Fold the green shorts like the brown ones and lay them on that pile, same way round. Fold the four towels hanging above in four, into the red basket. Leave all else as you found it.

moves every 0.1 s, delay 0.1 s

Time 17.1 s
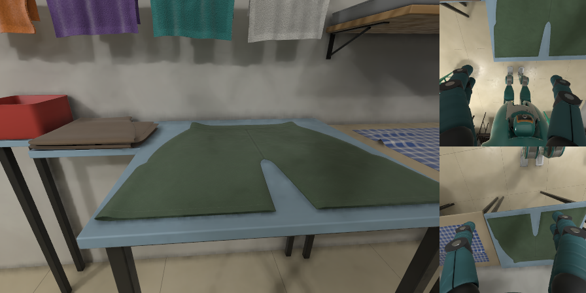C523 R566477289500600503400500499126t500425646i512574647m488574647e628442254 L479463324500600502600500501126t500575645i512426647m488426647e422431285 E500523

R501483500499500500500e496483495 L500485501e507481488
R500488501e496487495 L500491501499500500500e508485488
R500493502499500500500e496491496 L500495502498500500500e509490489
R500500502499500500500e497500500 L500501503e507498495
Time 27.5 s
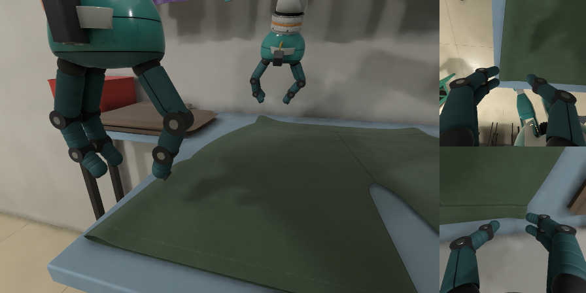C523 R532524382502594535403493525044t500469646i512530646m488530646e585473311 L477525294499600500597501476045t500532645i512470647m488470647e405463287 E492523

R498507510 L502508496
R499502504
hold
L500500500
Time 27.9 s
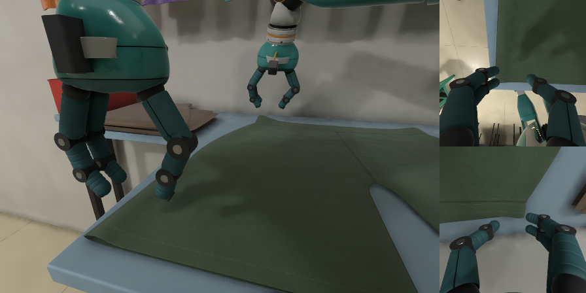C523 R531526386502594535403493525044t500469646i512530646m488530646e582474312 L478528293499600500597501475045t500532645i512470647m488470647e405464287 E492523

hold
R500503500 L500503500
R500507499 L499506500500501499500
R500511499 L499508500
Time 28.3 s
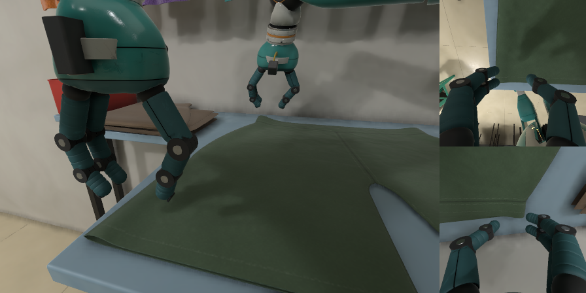C523 R531527386502594535403493525044t500469646i512530646m488530646e582475311 L478529293500600500597500475045t500532645i512470647m488470647e405465287 E492523

R500512500 L499510500
R500514500 L500511500
R500514499 L500511500
R500512499500501500500 L500510501
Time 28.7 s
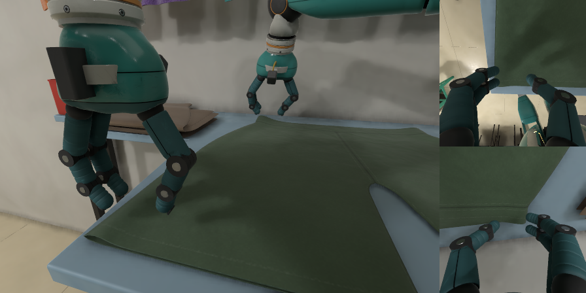C523 R531532385502594535403493525044t500469646i512530646m488530646e582478311 L478533293500600500597500474045t500532645i512470647m488470647e404468287 E492523

R500509499 L500508501
R500506500 L500505500
hold
hold
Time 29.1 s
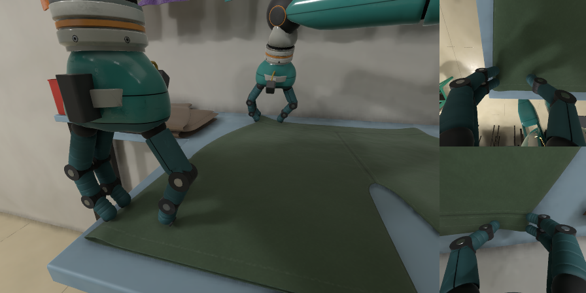C523 R531536385502594535404493526044t500469646i512530646m488530646e582479311 L478536293500600500597500474045t500532645i512470647m488470647e405470287 E492523

hold
R500501500 L500501500
R500502501 L500502500
R500503501 L500503500
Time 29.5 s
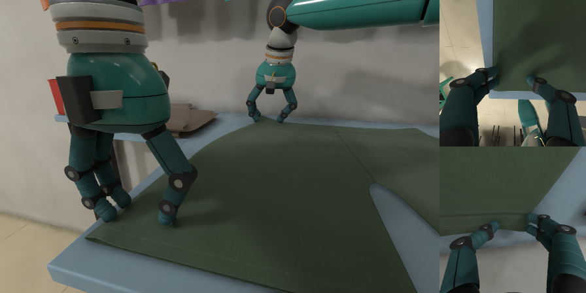C523 R531536385502594535404493526044t500469646i512530646m488530646e582479311 L478536293500600500597500474045t500532645i512470647m488470647e405470287 E492523

R500503501 L500503500
R500504501 L500503500
R500503501 L500503500
R500503501 L500504500
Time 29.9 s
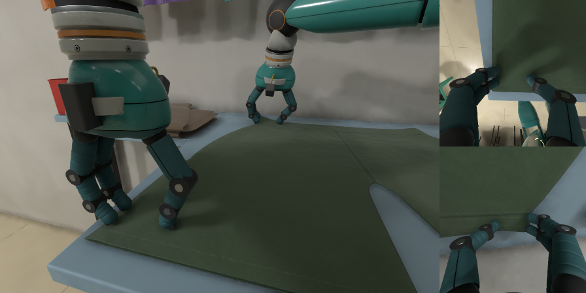C523 R531537386502594535404493526044t500469645i512530646m488530646e581480311 L478537293500600500597500474045t500532645i512470647m488470647e405470287 E492523

R500504502
Rt500499500i500501500 L500503500
hold
hold
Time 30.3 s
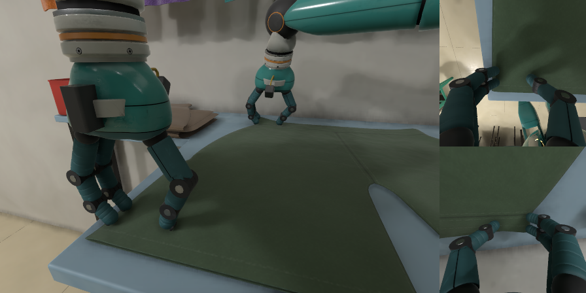C523 R531538386503594535404493526044t500469645i512530646m488530646e581480311 L477537294500600500597500474045t500532645i512470647m488470646e405470287 E492523

Ri500501501
Li500499500
Ri500502501
hold
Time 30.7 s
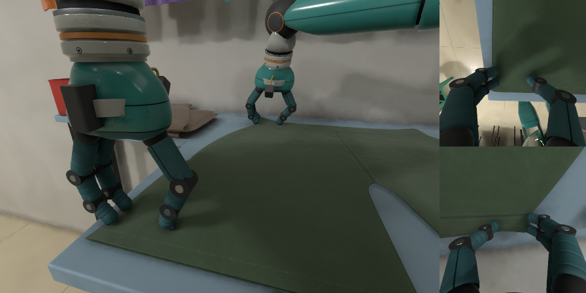C523 R531538386503594535404493526044t500468645i512530647m488530646e581480311 L477537294500600500597500474045t500532645i512470646m488470646e405470287 E492523

Rt500500501 Lt500499500
Rt500501501i500498500m500498500 Lt500497500i500502500m500502500
Rt500504500i500495500m500495500 Lt500495500i500504500m500505500
Rt500505500 Lt500495500
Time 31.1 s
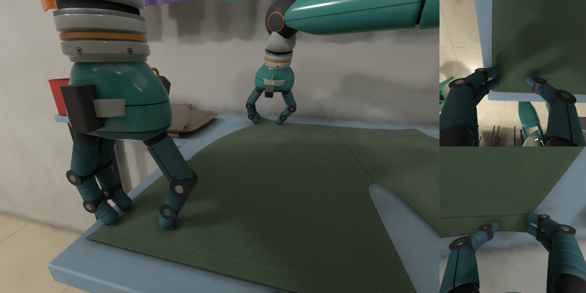C523 R531537386503594535404493526044t500469645i512530647m488530646e581480311 L477537294500600500597500474045t500531645i512470646m488470646e405470287 E492523

Rt500505500i500495500m500496500 Lt500495500i500505500
Rt500505500i500495500m500496500 Lt500495500i500504500m500504500
Rt500505500i500495500m500496500 Lt500495500i500504500m500504500
Rt500505500i500495500m500496500 Lt500495500i500504500m500504500
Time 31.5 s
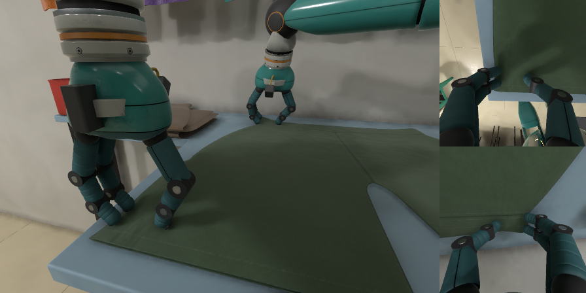C523 R531537386503594535404493526035t500472646i512525647m488524646e581480311 L478537294500600500597500474034t500525646i512474646m488474646e405470287 E492523

Rt500505500i500495500m500496500 Lt500495500i500504501m500504501
Rt500506500i500495500m500496500 Lt500494500i500504501m500504501
Rt500506500i500495500m500496500 Lt500494499i500505500m500504500
Rt500506500i500494500m500496500 Lt500494500i500506500m500505500
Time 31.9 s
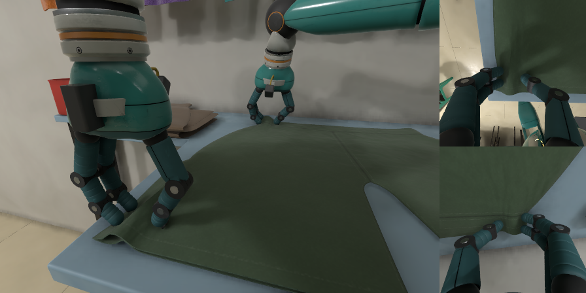C523 R531537386502594535404493526028t500475646i512522647m488520646e581480311 L478537294500600501597500474028t500522646i512477647m488477647e405470287 E492523

R501504500499500500500t500506499m500495500 Lt500494500i500506500m500505500
Rt500507499i500494499 Lt500494500i500505500m500505500
Ri500494499m500495500 Lt500493499i500505500m500505500
R501505501t500506500i500494500m500495500 Lt500493499i500506500m500505500
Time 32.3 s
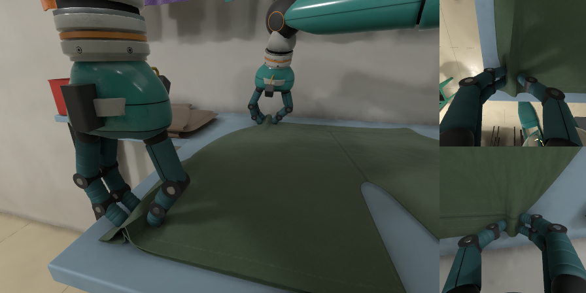C523 R530537386502594535404492526017t500482646i512518647m488515647e581480311 L478537294500600501597500474016t500516646i512483647m488483646e405470287 E492523

Rt500505500m500495500 Lt500493499m500505500
R502504500t500505500i500501500m500495500 Li500506499m500505500
Rt500506500m500495500 Lt500499499i500506499m500505500
Rt500506500m500495500 Lm500505500
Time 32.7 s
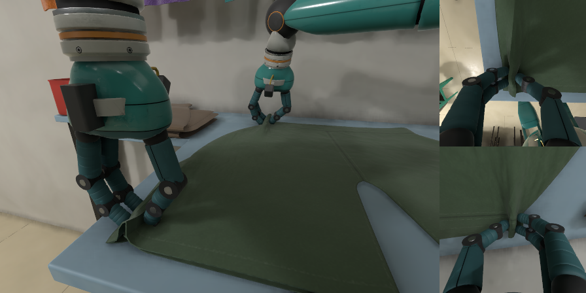C523 R530537386502594535404492526010t500486646i512516646m488510647e581480311 L478537294500600501597500474009t500513646i512486647m488487647e405470287 E492523

Rt500507499m500494499 Li500506500m500506500
Rt500505499i500501500m500493499 Lm500506500
Rt500501499m500493499 Li500506500m500501500
Rt500505498i500498500m500495498 Lt500495498i500504498m500503498
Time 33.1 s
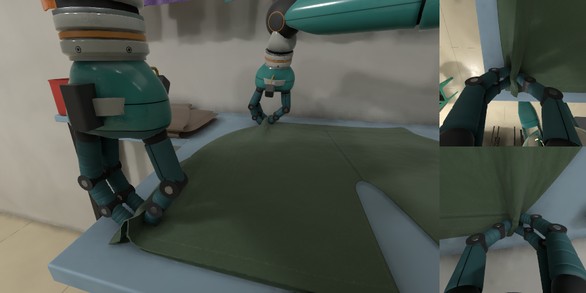C523 R531538386502594535404492526006t500490646i512518646m488509648e581480311 L477537294500600501597500474008t500515646i512489647m488490647e405470287 E492523

Rt500516492i500489497m500487493 Lt500484493i500512495m500511495
Rt500526485i500482493m500479488 L500503499t500474486i500519490m500519490
Rt500529482i500479491m500475486 Lt500471483i500522488m500522489
Li500521489
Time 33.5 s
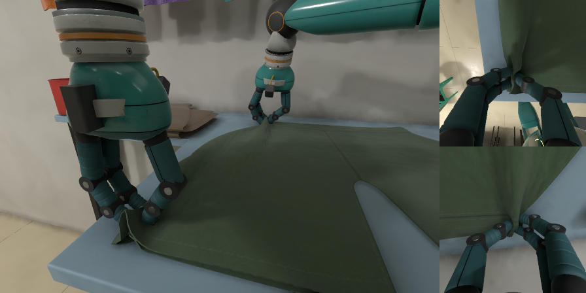C523 R531538386502594535404492526001t500493645i512513645m488508648e581480311 L478537294500600500597500474000t500510644i512493646m488493646e405471287 E492523

R501504501 L500503500t500474485
Ri500483493
hold
hold
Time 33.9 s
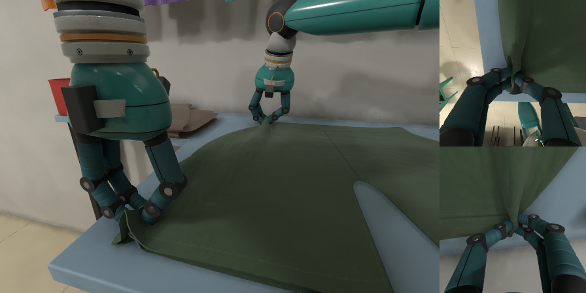C523 R531538386502594535404492526000t500493645i512513644m488508648e581480311 L478537294500600500597500474000t500510644i512493646m488493646e405471287 E492523

L499503499
hold
hold
L500504500
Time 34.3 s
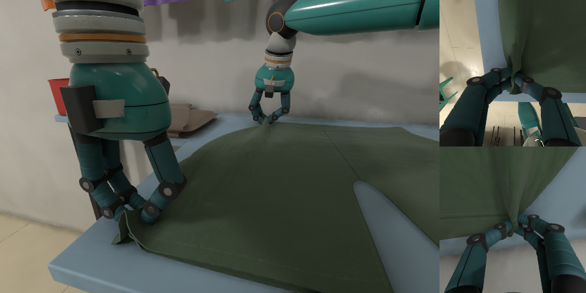C523 R530538386502594535404492526000t500493645i512513644m488508648e581480311 L477537294500600501597500474000t500510644i512493646m488493646e404471287 E492523

hold
hold
L500503499
hold
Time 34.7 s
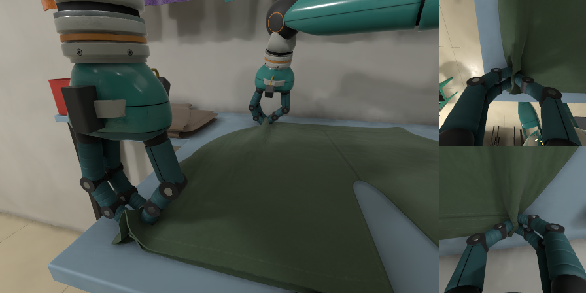C523 R531538386502594535404492526000t500493645i512513644m488508648e581480311 L478538294500600500597500474000t500510644i512493646m488493646e405471287 E492523

hold
hold
hold
hold
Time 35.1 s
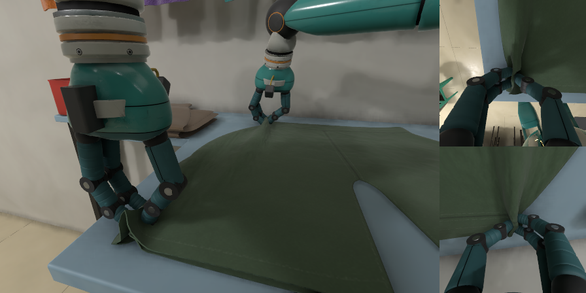C523 R531538386502594535404492526000t500493645i512513644m488508648e581480311 L478537294500600501597500474000t500510644i512493646m488493646e405471287 E492523

hold
hold
hold
hold
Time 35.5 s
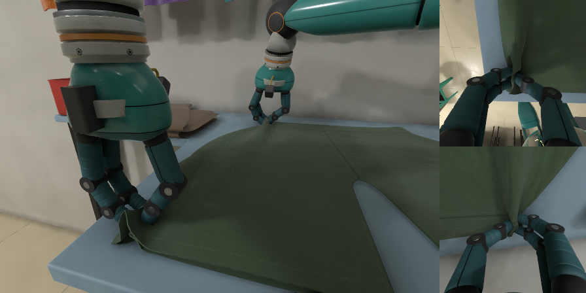C523 R531538386502594535404492526000t500493645i512513644m488508648e581480311 L478537294500600501597500474000t500510644i512493646m488493646e405471287 E492523

hold
hold
hold
R501502500500500500500 L500499499
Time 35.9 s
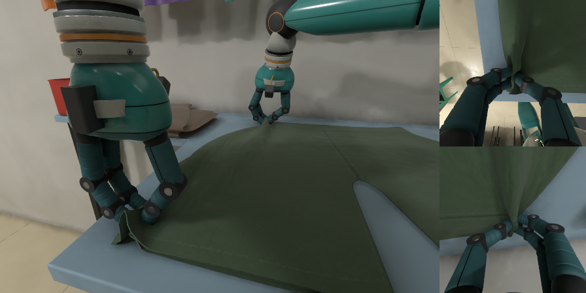C523 R531538386502594535404492526000t500493645i512513644m488508648e581480311 L478537294500600501597500474000t500510644i512493646m488493646e405471287 E492523

R501499500501500500500 L501494499498500500500
R501497500 L502490499
R501495500502500500500 L503487500
R502494500502500501500 L503485499498500500500
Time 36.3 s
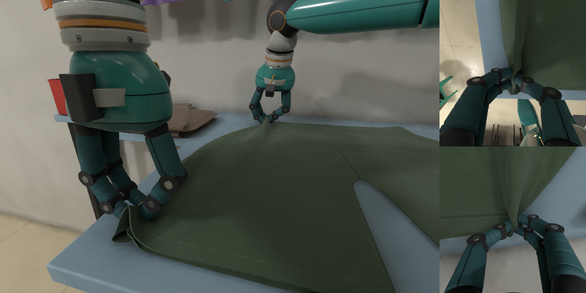C523 R531537386502594535404492525000t500493644i512512645m488508648e582480311 L478535293500600499597500474000t500510644i512493645m488494646e405469287 E492523

R502494500 L503485499
R502493500502501501500 L504484499498501501500
R501492499 L505483499498501501500
R502492499502500501500 L506482498498500501500
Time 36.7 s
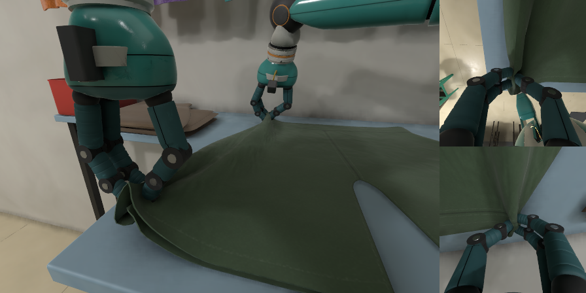C523 R531534386500592538404490526000t500494644i512512644m488509648e585479310 L480527293499600496597500474000t500510644i512493645m488494646e407465288 E492523

R502491499502500501500 L506481499498500501500
R503491499502500501500 L507481499498500500500
R503492499502500501500 L507481498498500500500
R503492499503500501500 L508480498498500501500
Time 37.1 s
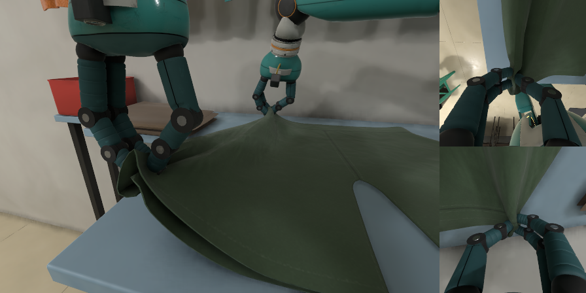C523 R532530385499591541404488525000t500494644i512512644m488509648e588477309 L483519292499600494597499474000t500510644i512493645m488494646e410460289 E492523

R503491499503500501500 L509480498497500501500
R503491499503500502500 L510480497
R504491499503501502500 L511480497498500501500
R505491498503501502500 L512481497497500501500
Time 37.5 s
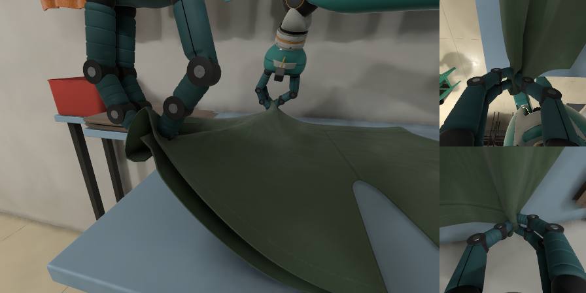C523 R533526385497590545404485525000t500494644i512512644m488509648e591476308 L486511292498600491597499474000t500510644i512493645m488494646e414457291 E492523

R505492498503500502500 L512481497e512485502
R505492499503500502500 L513482496498500500500e514486502
R504492499503501501500 L513483496498500501500
R505493498503501501500 L513484497497500501500
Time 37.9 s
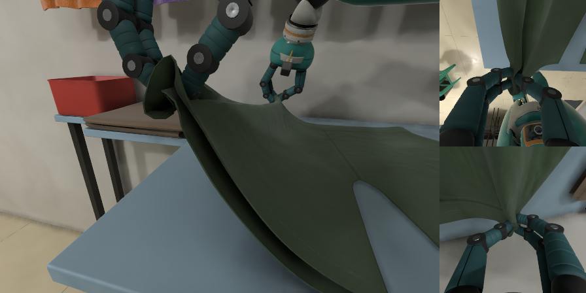C523 R535523384495587548405480525000t500494644i512512644m488509648e595475306 L492503290497599488597500474000t500510644i512493645m488494646e420451292 E492523

R505494498503500502500 L512486497m500520489
R505494499503500502500 L513487496498500500500
R505495499503501501500 L513487496497500500500
R504495499503501501500 L513488497497501501500
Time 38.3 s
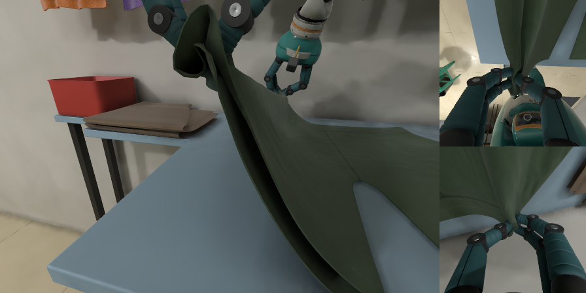C523 R537520384493585552406477524000t500494644i512512644m488509648e599475304 L498497289496599484597500475000t500510644i512493645m488494646e427448293 E492523

R504495499 L512490497498501501500
R504496498502501501500 L511492496498500500500
R504497498502501501500 L511492496498500500500
R504498499502500501500 L510493497
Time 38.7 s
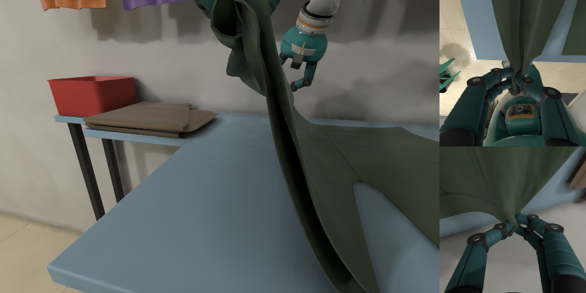C523 R539518383492583555407475525000t500494644i512512644m488509648e602474303 L503492288496598481597499474000t500510644i512493645m488494646e433446294 E492523

R503498500502500501500 L509494498499500501500
hold
R500499500
hold
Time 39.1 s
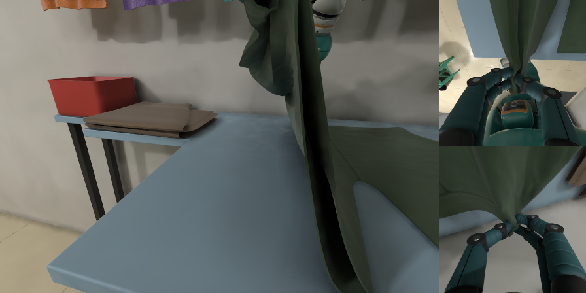C523 R540517383491581557407473524000t500494644i512512644m488509648e604474302 L507490287494598480597500474000t500510644i512493645m488494646e437444294 E492523

hold
hold
hold
hold
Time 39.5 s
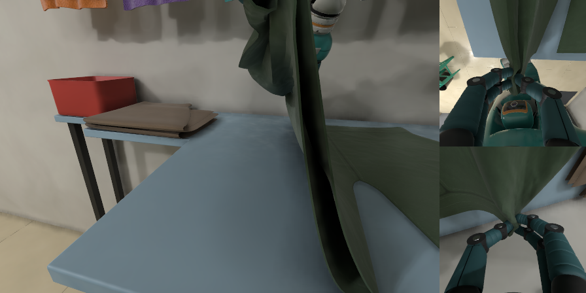C523 R540517382491582557407473524000t500494644i512512644m488509648e604474302 L506490287495598480597500474000t500510644i512493645m488494646e437445294 E492523

hold
hold
hold
hold
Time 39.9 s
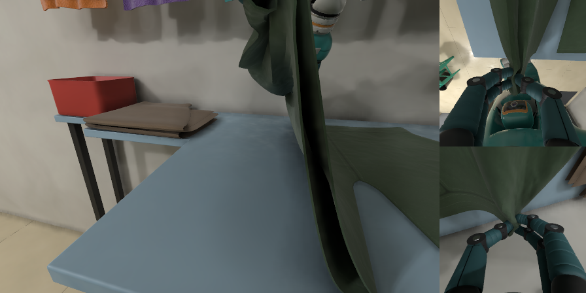C523 R540517383491582557407473524000t500494644i512512644m488509648e604474302 L506490287495598480597500474000t500510644i512493645m488494646e437445294 E492523

hold
hold
hold
B500499500
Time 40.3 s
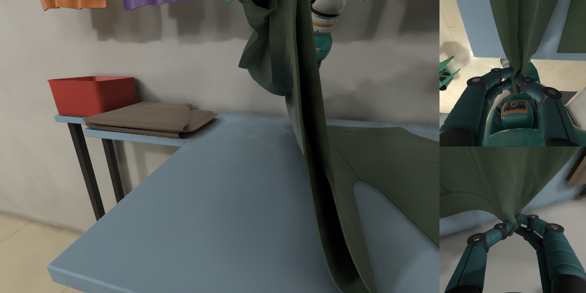C523 R540517383491582557407473524000t500494644i512512644m488509648e604474302 L506490287495598480597500474000t500510644i512493645m488494646e437445294 E492523

B498496500
B495490500
R502500500 B492484500
B490479500
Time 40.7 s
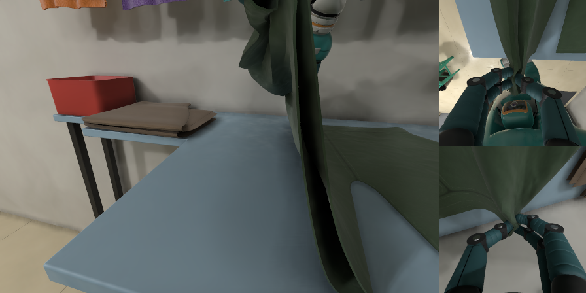C523 R540517382491582557407473524000t500494644i512512644m488509648e604474301 L506490287495598479597500474000t500510644i512493645m488494646e437445294 E492523

B488474501
B486470501
B485467500
B484466500
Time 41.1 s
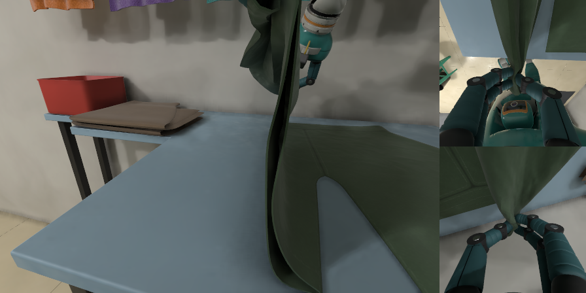C523 R540517383491582557407473524000t500494644i512512644m488509648e604474301 L506490287495598479597500474000t500510644i512493645m488494646e437445294 E492523

B484465501
B484465501
B484466500
B485468500
